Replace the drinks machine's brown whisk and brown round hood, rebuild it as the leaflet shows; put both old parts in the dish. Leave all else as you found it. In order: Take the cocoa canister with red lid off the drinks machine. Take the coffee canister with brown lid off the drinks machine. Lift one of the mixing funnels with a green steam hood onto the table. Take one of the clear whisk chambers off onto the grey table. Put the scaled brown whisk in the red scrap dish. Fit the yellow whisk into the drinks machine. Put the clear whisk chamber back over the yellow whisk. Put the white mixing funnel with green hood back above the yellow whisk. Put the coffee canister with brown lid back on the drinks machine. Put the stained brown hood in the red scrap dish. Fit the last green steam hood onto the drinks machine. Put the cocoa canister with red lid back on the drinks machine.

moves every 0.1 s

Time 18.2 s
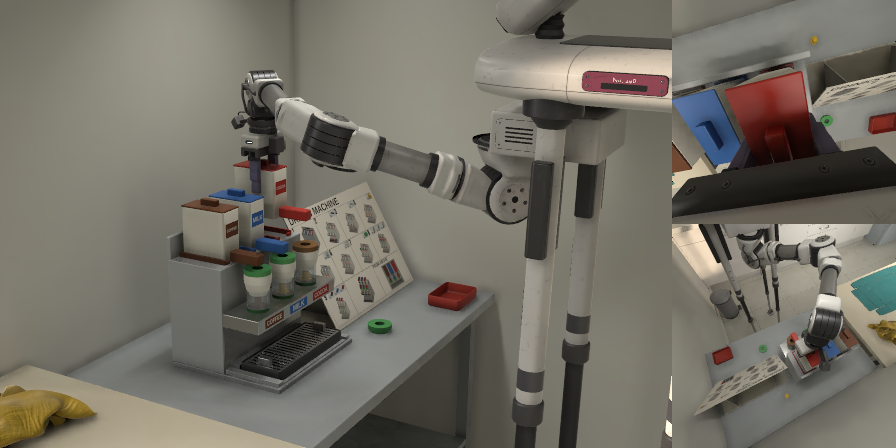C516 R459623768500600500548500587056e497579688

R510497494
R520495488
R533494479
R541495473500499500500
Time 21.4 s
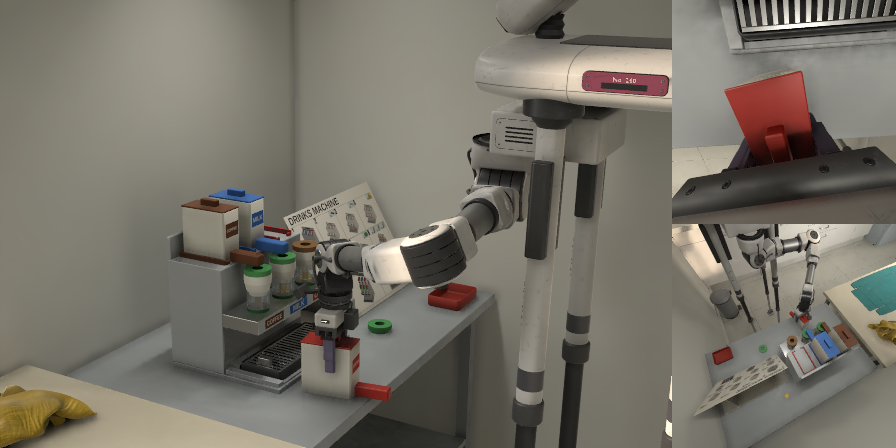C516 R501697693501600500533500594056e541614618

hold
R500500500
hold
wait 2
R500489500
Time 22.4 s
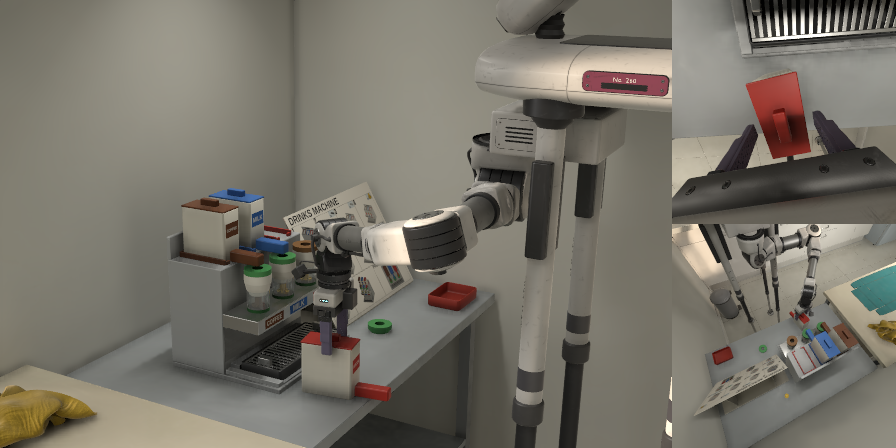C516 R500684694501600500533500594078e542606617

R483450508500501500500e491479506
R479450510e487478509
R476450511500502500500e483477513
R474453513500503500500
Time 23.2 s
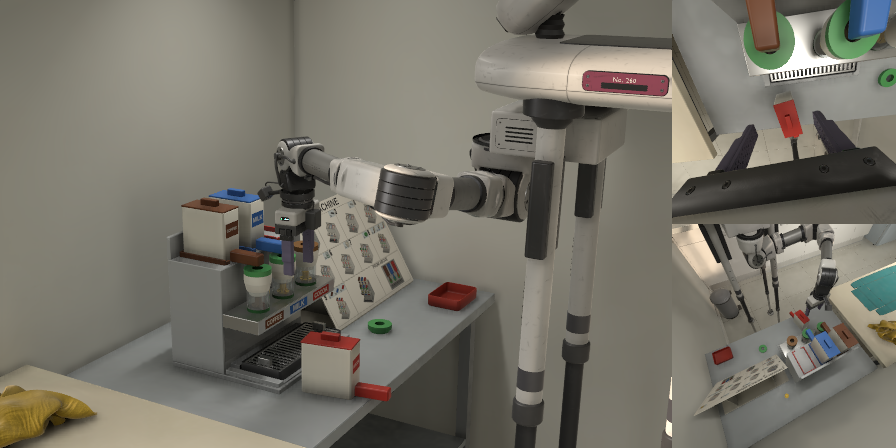C516 R480646703501600500540500592078e529589628

R467460517500504500500
R465461518500504501500
R464463519500504501500
R462465520500504500500
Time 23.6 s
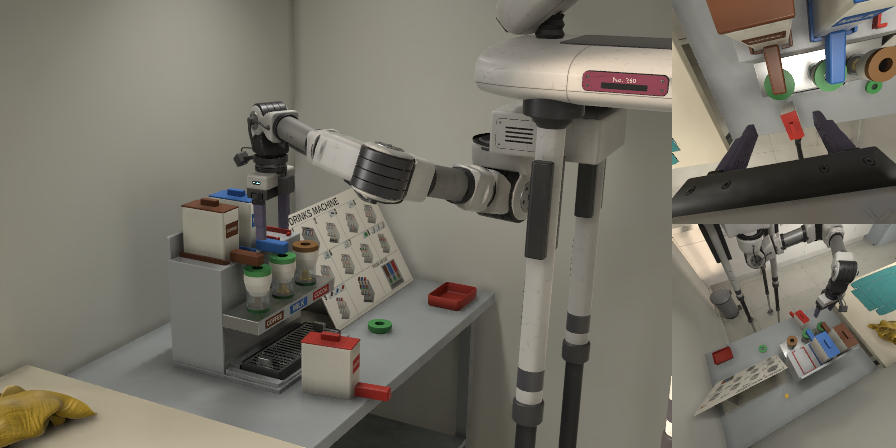C516 R467630710501600500545500589078e519582638

R460468521500503500500
R458473523
R457477524500501501500
R457484524
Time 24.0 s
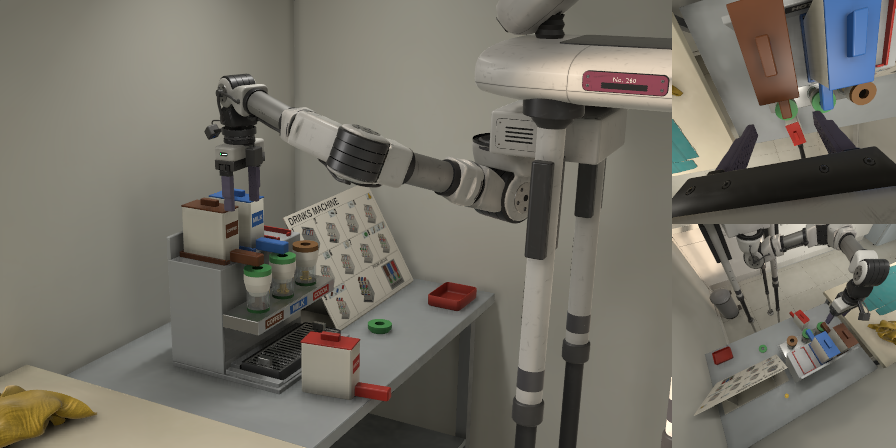C516 R452619718501600500547499588078e509578654

R459492523
R469502517
R480508511
R490508504
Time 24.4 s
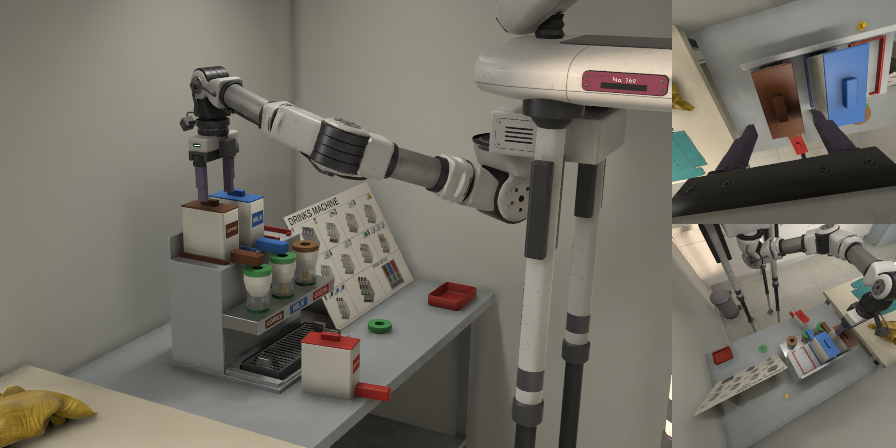C516 R437617726501600500548499588078e502579667

hold
hold
hold
R500512501
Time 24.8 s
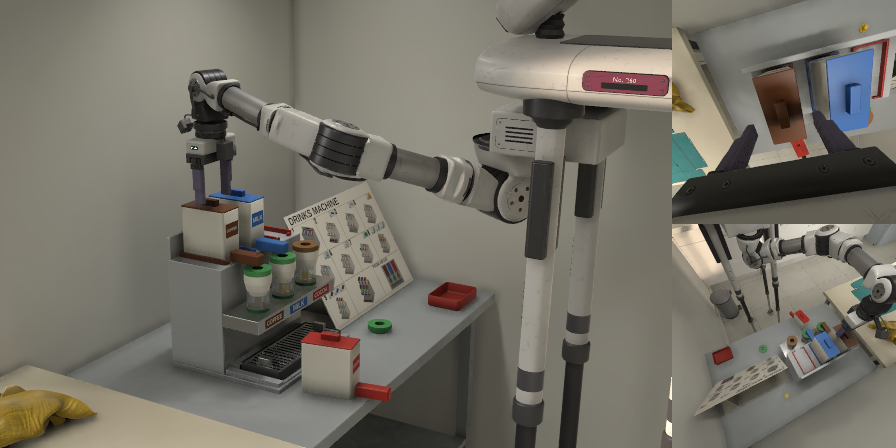C516 R436617726500600500548500588078e502580668

R500524501
R501533500
R501533500
R501530500
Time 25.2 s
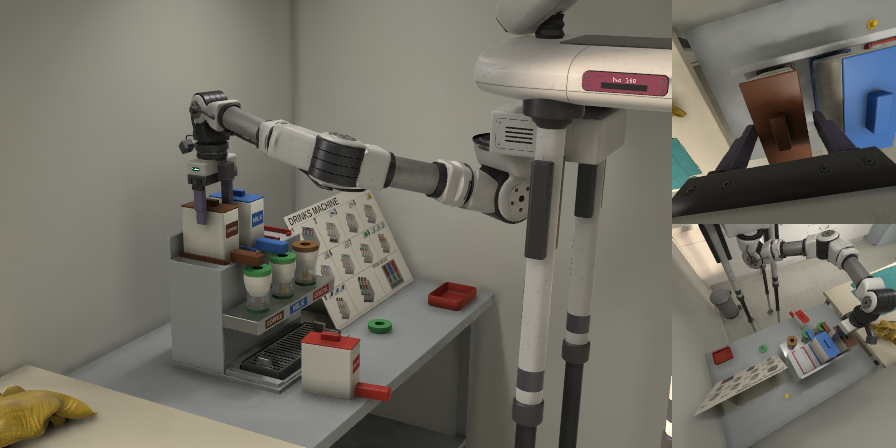C516 R436630726500600500548500588078e501585666

R500525501500500500472
R500515500
R500507500
hold
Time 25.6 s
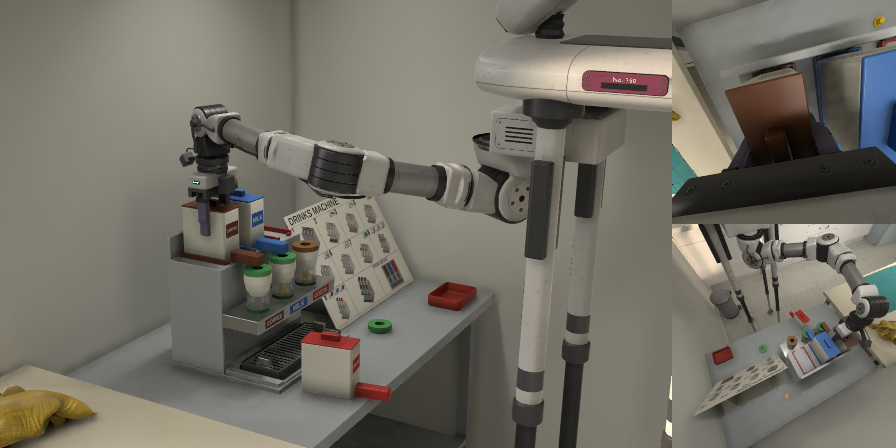C516 R436635726500600500548500588056e501588665

hold
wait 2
R500493500
R500485500
R500476500
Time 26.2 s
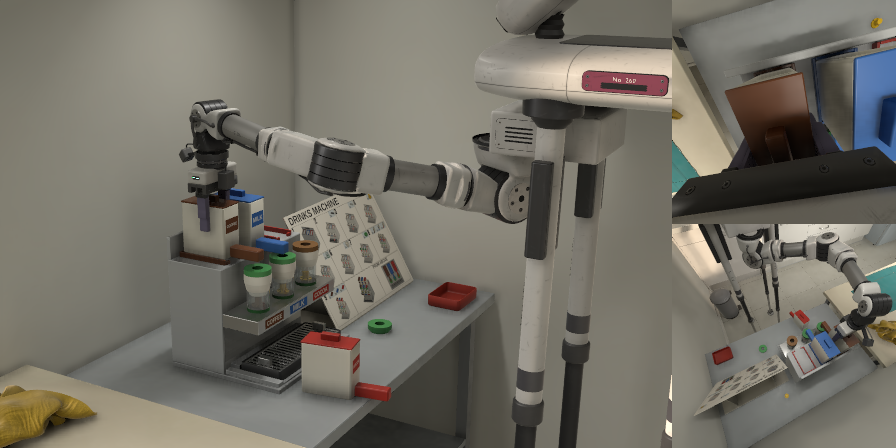C516 R436632726500600500548500588056e501587665

R500473500
R500476500
R500482500
R500490500
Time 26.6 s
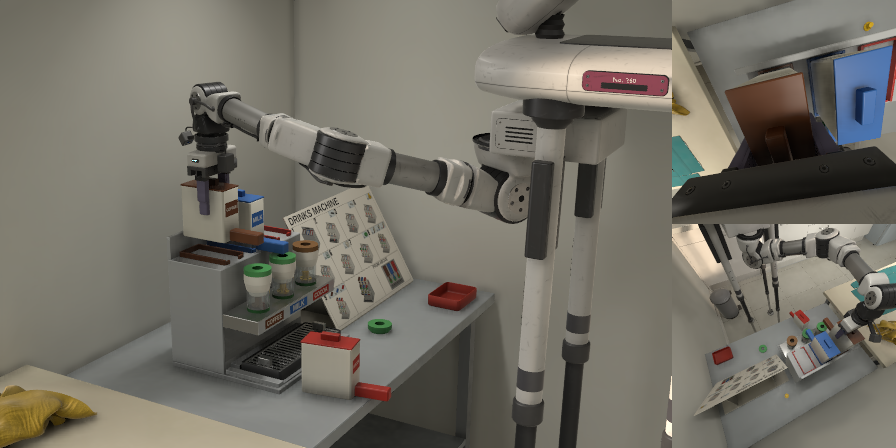C516 R436624726500600500548500588056e501583667

hold
hold
hold
R507496490
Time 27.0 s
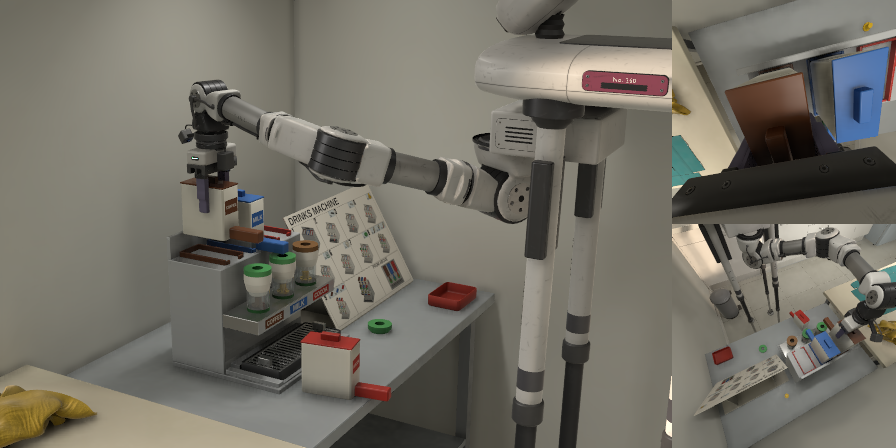C516 R436623726500600500548500588056e501582667

R514492479
R523491466
R530494458
R534502453500498499500e531498450
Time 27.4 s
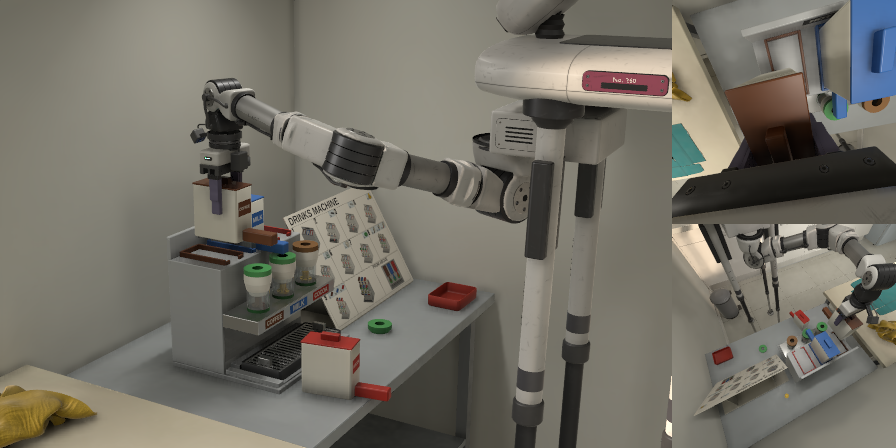C516 R447621713499600500548500588056e508581654

R534509453500497499500e533500452
R533518455500496499500
R532525457500495499500
R530531460500494499500
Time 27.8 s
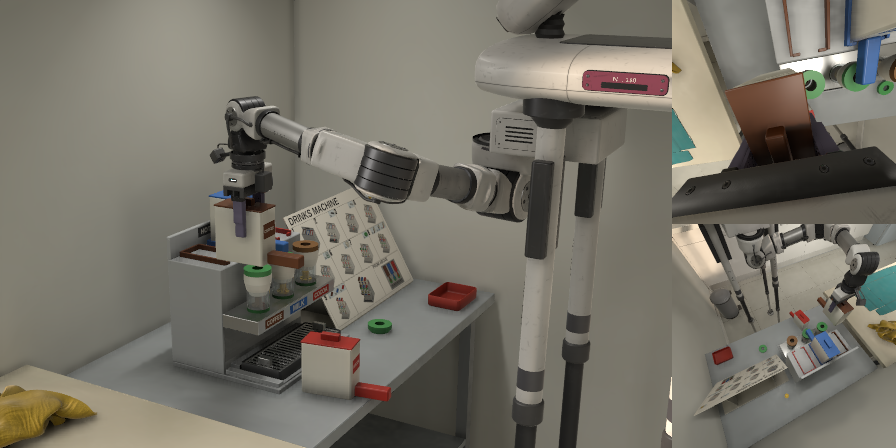C516 R458627697500600500543500590056e522583635

R527535462500494499500
R525540466500494499500
R523544468499494499500
R521547472499494500500
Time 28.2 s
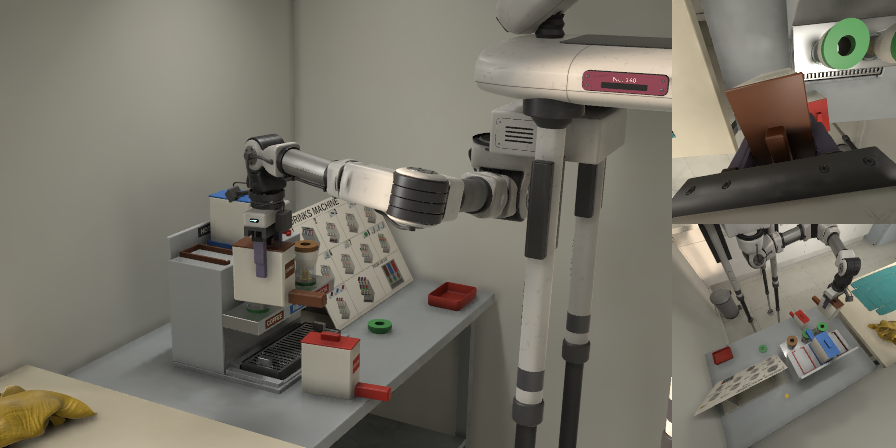C516 R470646682501600499534500594056e535591623

R519550475500495500500
R517552478500495499500
R515553480500496499500
R512555483
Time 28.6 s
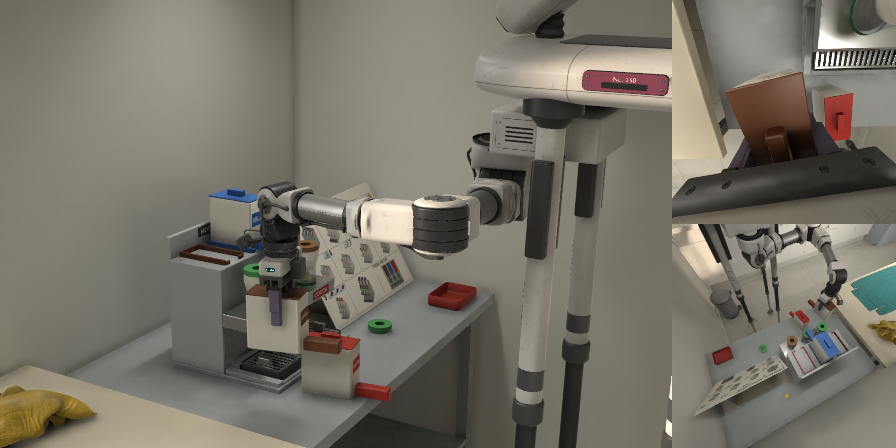C516 R476664674502600500528500596056e544601617

R511556487500499500500
R509556490
R507554492
R504544495
